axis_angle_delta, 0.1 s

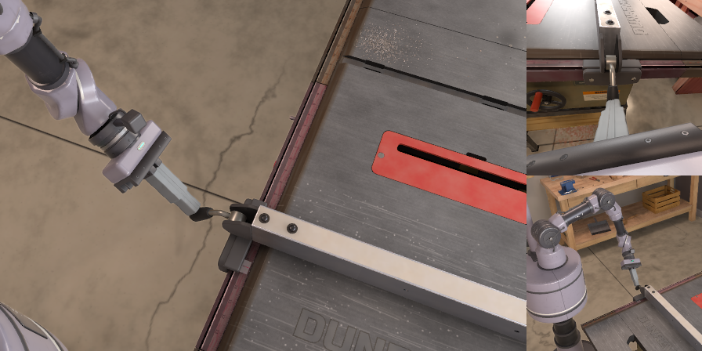R 427 -150 864, -18 -75 -63, -96 -1 28, 0. Camera 137 -400 1684, 42 17 -89, 37 -93 -1

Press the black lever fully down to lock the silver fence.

position: -0.1 -1.3 -2.4; rotation: 1.00 -0.04 -0.08 0.2
